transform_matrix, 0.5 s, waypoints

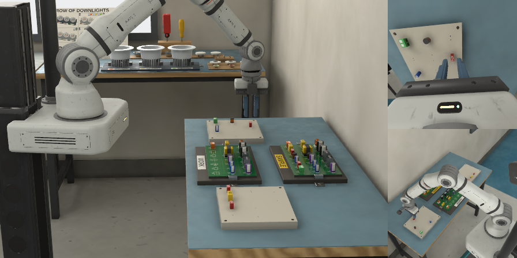R 572 312 68, 0 0 -100, 99 16 0, 22. Base. Camera 670 -1866 680, -13 95 -29, 99 13 -1
matrix: -0.157 0.988 0.003 0.572 0.988 0.157 0.004 0.312 0.004 0.003 -1.000 0.068; gripper: 0.022
base: 0.000 0.000 0.000

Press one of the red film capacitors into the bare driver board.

matrix: -0.158 0.987 0.003 0.572 0.987 0.158 0.004 0.311 0.004 0.004 -1.000 0.034
